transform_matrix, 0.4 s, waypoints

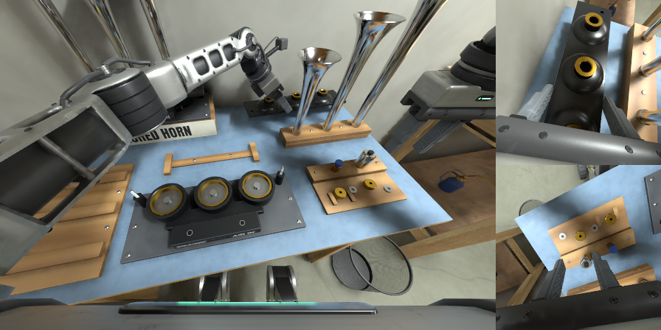R 334 -295 129, 0 0 -100, 0 100 0, 44. L 615 -113 51, 16 -61 -77, -97 -26 0, 79. Base. Head 0 52. Camera 116 0 345, 62 0 -78, 0 -100 0
right matrix: -1.000 0.000 0.003 0.334 0.000 1.000 0.000 -0.295 -0.003 0.000 -1.000 0.129; gripper: 0.044
left matrix: 0.200 -0.966 0.163 0.615 -0.747 -0.258 -0.612 -0.113 0.634 0.001 -0.774 0.051; gripper: 0.079
base: 0.000 0.000 0.000
head: 0.000 0.900

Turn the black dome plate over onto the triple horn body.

right matrix: -1.000 0.000 0.004 0.333 0.000 1.000 0.000 -0.295 -0.004 0.000 -1.000 0.129
left matrix: 0.352 -0.888 0.294 0.525 -0.679 -0.459 -0.572 0.010 0.644 0.002 -0.765 0.116; gripper: 0.069
